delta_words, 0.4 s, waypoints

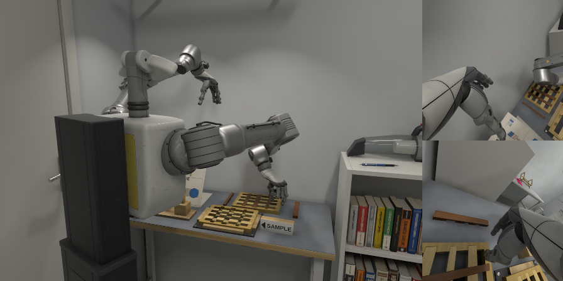R 299 541 1281, 0 100 -4, 64 -3 -76, 23, tips 14 23 134, 16 78 135, 7 47 80, -11 43 71. L -6 101 1414, 0 100 0, -65 0 -76, 104, tips 9 10 133, 25 -112 135, 6 -113 135, -11 -113 131. Base. Camera 602, 0 20 98, 100 1 0

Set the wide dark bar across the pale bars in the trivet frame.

R right 96 down 11 away 35 tipaway 1 ccw 30 tipright 1t500500500i500500500m500500500r500500500 L right 0 tipaway 0 B500500500
